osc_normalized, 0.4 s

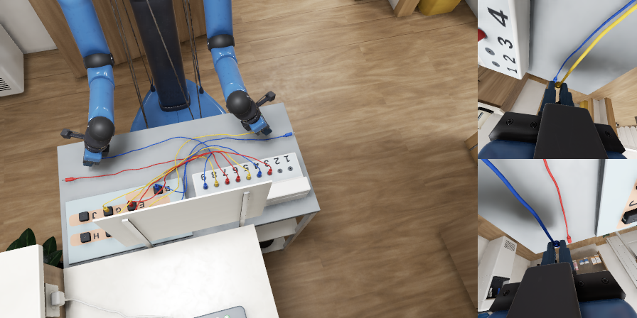R 471 -317 81, -3 -46 -89, 99 -17 5, 11. L 493 307 95, 4 47 -88, -98 -16 -13, 12. Base. Camera 1074 27 1248, -39 12 -91, 24 97 3

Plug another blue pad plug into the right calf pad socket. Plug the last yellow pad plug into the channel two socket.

[0.278, -0.029, 0.104, 0.415, -0.117, -0.162, 0.99, 0.225, -0.016, 0.195, -0.420, -0.156, 0.107, 1.00, 0.000, 0.000, 0.000]
